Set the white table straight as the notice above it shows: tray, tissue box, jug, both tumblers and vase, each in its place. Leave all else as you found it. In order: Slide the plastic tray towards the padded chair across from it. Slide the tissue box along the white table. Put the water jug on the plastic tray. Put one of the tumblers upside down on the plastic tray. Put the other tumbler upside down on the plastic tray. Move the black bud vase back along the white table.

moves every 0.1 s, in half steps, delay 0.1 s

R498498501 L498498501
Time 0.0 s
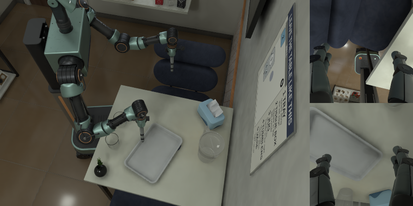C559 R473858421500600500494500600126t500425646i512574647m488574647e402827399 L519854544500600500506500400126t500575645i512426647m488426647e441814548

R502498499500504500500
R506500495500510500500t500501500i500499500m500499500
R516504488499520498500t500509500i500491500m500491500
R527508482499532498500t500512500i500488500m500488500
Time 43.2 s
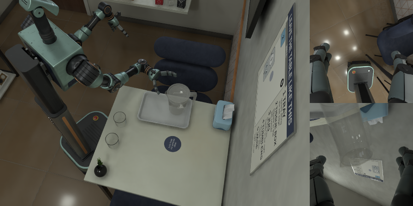C559 R512861500574494433564477573126t500415639i512583641m488583641e425832483 L427860619533594502570477433126t500575645i512426647m488426647e355829562

R489440383507472441500
R489432387502466445500
R491426400498456454500
R494426410493446459500
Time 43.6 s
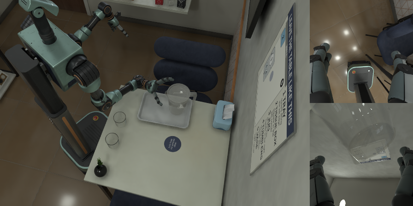C559 R510848477579466449534454582126t500414639i512584641m488585640e413841456 L427860619533594502570477433126t500575645i512426647m488426647e355829563

R497436430488438470500
R500452451480434483500
R502476472474432497500
R505502487468434507500
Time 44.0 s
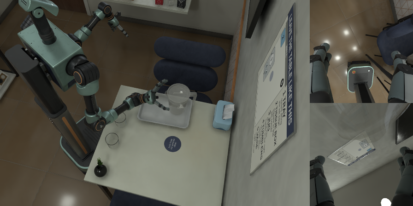C559 R510836465586449498480463591126t500414639i512584641m488585640e409834413 L427860618533594502570477433126t500575645i512426647m488426647e355828563

R505530493461440517500
R505550493456444524500
R505568487452450530500
R503578479449456532500
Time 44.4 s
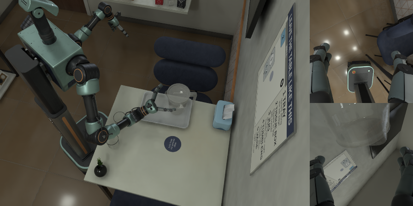C559 R511844464584466541451481585126t500414639i512584641m488585640e417821394 L427860619533595502570477433126t500575645i512426647m488426647e355828563

R503580470450464529500
R506574466454472525500
R504556471465480519500
R501534479478488513500
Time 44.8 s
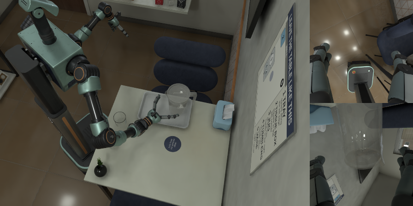C559 R512861459574501567433497574126t500414639i512584641m488585640e430803382 L427860618533595503570478433126t500575645i512426647m488426647e355828563

R500514491489496505500
hold
hold
R497496499500500500500
hold
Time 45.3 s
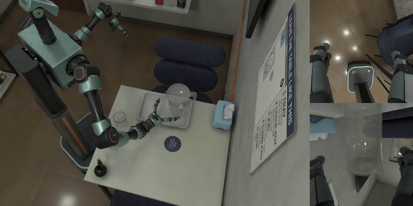C559 R513864457572509569431500572126t500414639i512584641m488585640e434799380 L427860619533595503570478433126t500575645i512426647m488426647e355828563

hold
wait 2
R496498502
R497498504
hold
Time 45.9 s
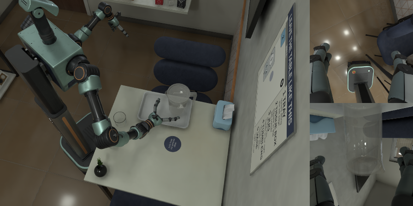C559 R513864457572509569431500572126t500414639i512584641m488585640e434798380 L427860618533595503570478433126t500575645i512426647m488426647e355828563

hold
hold
R504498507
R511500517
R523502529500498500500
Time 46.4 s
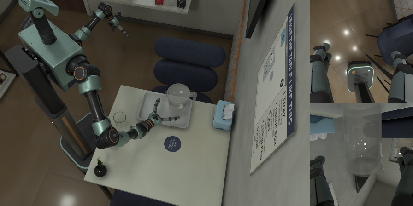C559 R513864458572509569431500572126t500414639i512584641m488585640e434799380 L427860618533595503570478433126t500575645i512426647m488426647e355828563

R533504540
R541502547
R543504546t500504503i500495503m500496503
R539502543t500505503m500495503
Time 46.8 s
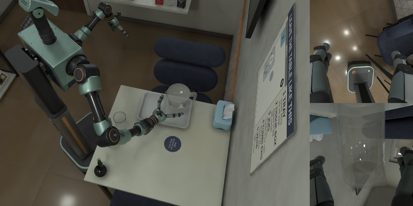C559 R521866467571509570430500571126t500414639i512584641m488585640e434810388 L427860619533595503570478433126t500575645i512426647m488426647e355828563

R532502533t500505503i500495503m500494503
R523500524t500505503i500495503m500494503
R514498515
R504498507t500501500i500499500m500501500
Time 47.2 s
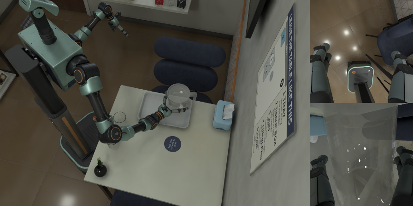C559 R528866474571509570430500571126t500420643i512578644m488578644e435815393 L427860619533595503570478433126t500575645i512426647m488426647e355828563

R499498503t500507503i500493503m500495502
Rt500501501i500500501m500499501
Rt500506502i500495502m500495502
Rt500501500i500495500m500494501
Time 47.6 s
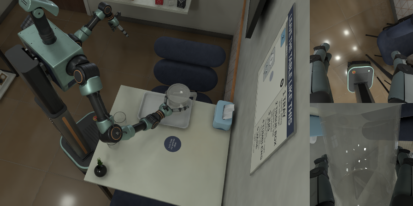C559 R528867474571509570430500571126t500424645i512574646m488575645e435815393 L427860618533595503570478433126t500575645i512426647m488426647e355828563

Rt500509500i500488500m500489501
Rt500510502i500495501m500496502
Rt500518505i500490504m500488504
Rt500531506i500479506m500475506
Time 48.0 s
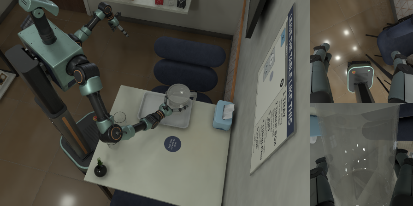C559 R528867474571509570430500571121t500430645i512567647m488569646e435815393 L427860619533595503570478433126t500575645i512426647m488426647e355828563

Rt500538504i500470505m500466505
hold
Rt500538501i500470502m500467503
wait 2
R497490499
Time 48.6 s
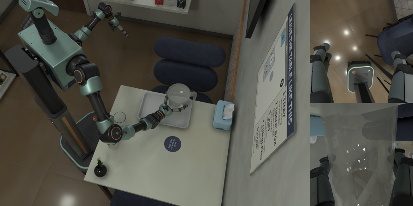C559 R528867474571509570430500571113t500435647i512563648m488565648e435815393 L427860619533595503570478433126t500575645i512426647m488426647e355828563

R497482499
R497468499501502497500
R496462495501506497500
R493464490500514500500
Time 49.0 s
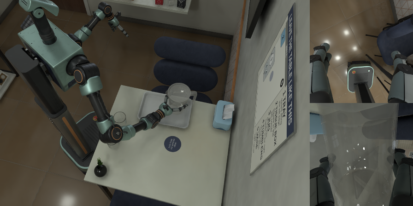C559 R528864474571509569430500572112t500435647i512563648m488565648e437813391 L427860619533595503570478433126t500575645i512426647m488426647e355828563

R490474485500524500500
R488484479500536500500
R486492476502542499500
R486496476499548498500
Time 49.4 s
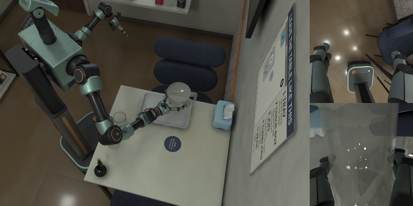C559 R527859471582509557443500582112t500435647i512563648m488565648e435809388 L427860618533595503570478433126t500575645i512426647m488426647e355828563

R488496479499550498500
R487494486500554500500
R488492493500552500500
R490490498500552500500
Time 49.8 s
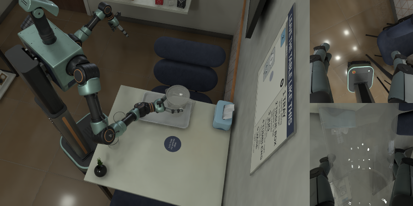C559 R525858466597508524476500597112t500434647i512563648m488565648e424820394 L427860618532595503570478433126t500575645i512426647m488426647e355828563

R493490504500552500500
R495490509500552500500
R497492512499552498500
R501494515500554500500
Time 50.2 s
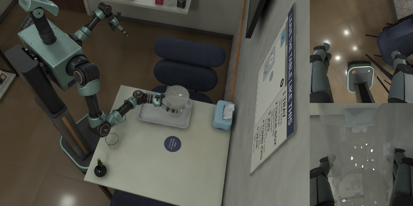C559 R524857465598509482518500598112t500434647i512563648m488565648e415837421 L427860619533595503570478433126t500575645i512426647m488426647e355828563

R503498519500552500500
R506500522500552500500
R511504522500552500500
R514508524500552500500
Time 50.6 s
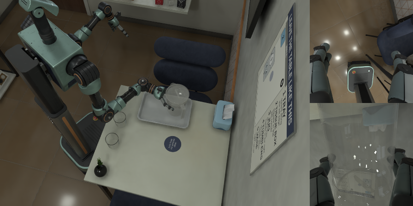C559 R525857468587509451550500587112t500434647i512563648m488565648e419841441 L427860619533595503570478433126t500575645i512426647m488426647e355829563

R516514523500550500500t500536502i500474503m500471503
R515518522500544500500t500535502i500475503m500473503
R512520516500536500500t500533502i500476503m500474503
R508524507503524501500i500477503
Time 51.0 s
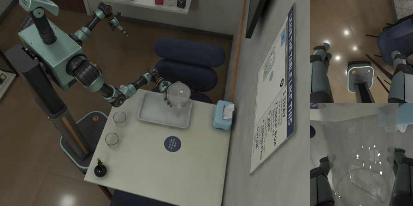C559 R528860473563508423577500564113t500434647i512563648m488565648e435836464 L427860619533595503570478433126t500575645i512426647m488426647e355829562

R504522503503512501500t500532502m500475503
R499520498500504500500i500477503
R497514499
R497506499t500531503
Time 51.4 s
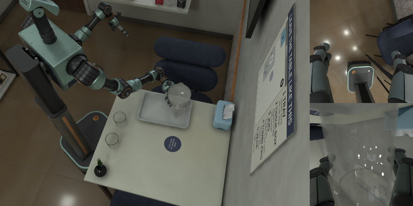C559 R529865474554508416584500554113t500434647i512564648m488565648e443831473 L427860619533595503570478433126t500575645i512426647m488426647e355829562

R497502499501500502500
hold
hold
Rt500523503i500483503m500482503
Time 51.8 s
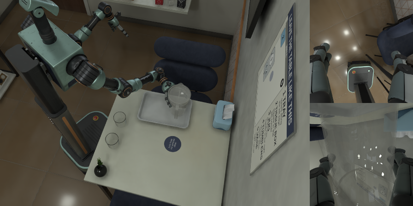C559 R529867474554509416584500554113t500434647i512564648m488565648e443830473 L427860619533595502570477433126t500575645i512426647m488426647e355829562

R498498501t500508502i500494502m500494502 L497496499
Rt500499500i500501500m500501500
Rt500498500i500502500m500502500
Rt500498500i500502500m500502500
R496498500t500498501i500503501m500503501 L498494501502500499500
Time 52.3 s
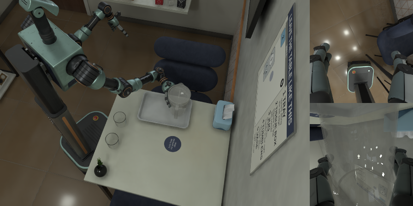C559 R529867474554509416584500554121t500430646i512567648m488569647e443830474 L427860619533595502570477433126t500575645i512426647m488426647e355829563

R492496506t500491498i500511497m500509497 L495480503505504493500
R487494515t500490497i500510496m500510496 L488462508512510483500
R477492531t500492496i500506497 L480430510524520471500
R466492548t500498498m500502499 L474404506531528463500
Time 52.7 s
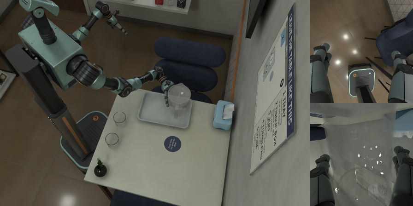C559 R527866477554509416584500554126t500421644i512577645m488578645e443830474 L426854620540591507565476428126t500575645i512426647m488426647e352830563

R459488562502500499500m500499500 L476406496528526466500
R460482573505500496500t500508503i500495502m500494503 L482426491521522474500
R481466576517500489500t500515503i500487502m500487503 L492460493512512488500
R507446573531502482500t500513502m500488502 L498486496505504496500
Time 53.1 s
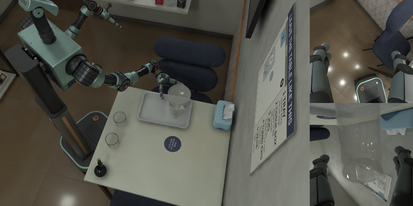C559 R520862493554511417584495554126t500427645i512572646m488574646e440826485 L422836620561578514546480414126t500575645i512426647m488426647e338833565

R532420560547506477500t500507500i500488500m500489500
R546398549557508476500t500506500i500491500m500489500 L500498496
R557386539561506479500t500507500i500496500m500495500
R562390532557500485500i500497500m500495500
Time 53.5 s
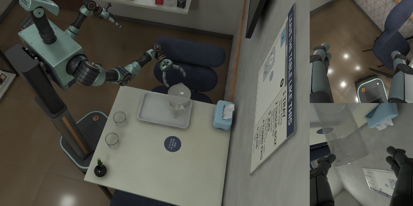C559 R527847503554530421583466544106t500437646i512560647m488561647e442822489 L423836620561578514546480413126t500575645i512426647m488426647e337833565

R568396529551494486500t500503502i500493501m500493501
R564410526541488489500t500497500i500498500m500498500
R550430520529488490500t500502500i500497500m500496500
R530456512517492494500t500518500i500488500m500487500
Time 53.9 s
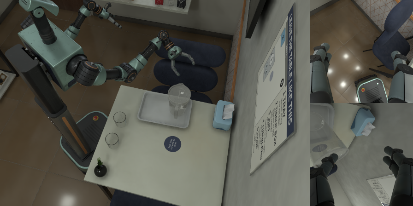C559 R541827510561550438577446533099t500439646i512556647m488556647e450816490 L423836620561578514546480414126t500575645i512426647m488426647e337833565

R512480505t500504500i500498500m500498500
R503492501502498499500t500497499i500505500m500505500
Ri500508499
Ri500505499
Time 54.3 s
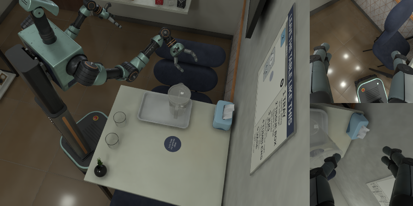C559 R544824512563552442576443532093t500444646i512554647m488554647e453814491 L423836620561578514546480414126t500575645i512426647m488426647e337833565

hold
hold
R498498496
R500498496 L499498498
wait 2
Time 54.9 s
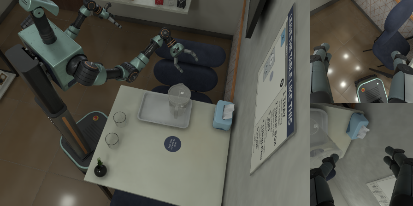C559 R544824511563551442576443532098t500442646i512557647m488557647e453815490 L423836619561578514546480414126t500575645i512426647m488426647e337833565

hold
B500501498
B500502493
B501504485
B501506477
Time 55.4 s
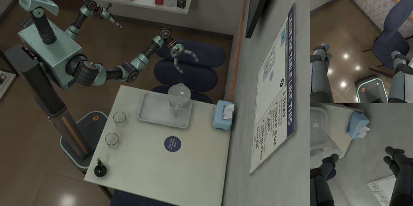C559 R544824509562551441576443531098t500442646i512557647m488557647e453815490 L424836619561578513545480413126t500575645i512426647m488426647e338833566

B502509468
B502511460
B503513453
B503514447
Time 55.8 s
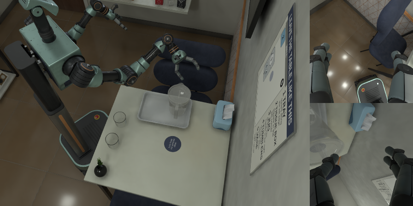C559 R544824494556551435579443523098t500442646i512557647m488557647e452815484 L436836615562578507536480409126t500575645i512426647m488426647e344833570

B503516440
B503517435
L499496498 B504519428
B505520425
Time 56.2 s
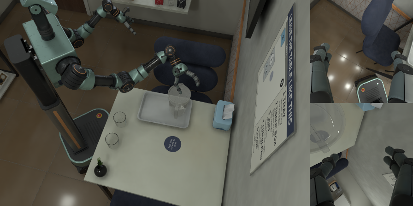C559 R540824465544551426582443509098t500442646i512557647m488557647e448815473 L456836604563578496519480404126t500575645i512426647m488426647e356833576

R497500499 B505522421
B505523417
B505523415
B506523413
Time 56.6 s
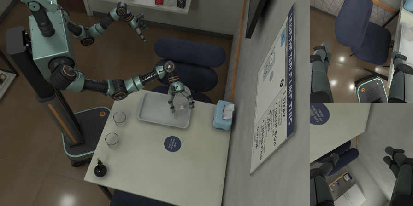C559 R528824431526551418582443490098t500442646i512557647m488557647e440815460 L478836586560578481496480402126t500575645i512426647m488426647e374833581

B506523413
B506522414
B505522415
L497498499 B505522417
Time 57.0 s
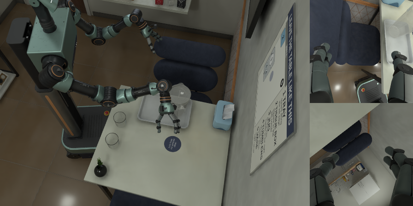C559 R506824398504551414576443470098t500442646i512557647m488557647e428815448 L497836560553578467472480406126t500575645i512426647m488426647e395833581

B505522421
B505520425
B504519428
B504518433
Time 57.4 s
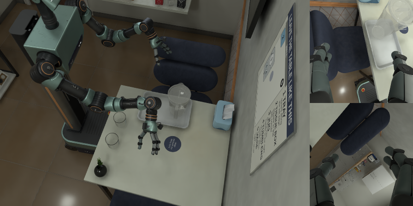C559 R480824373484551416567443453098t500442646i512557647m488557647e415815440 L507836533544578456451480415126t500575645i512426647m488426647e414833577

B504517438
B503515445
B502513452
B502511458
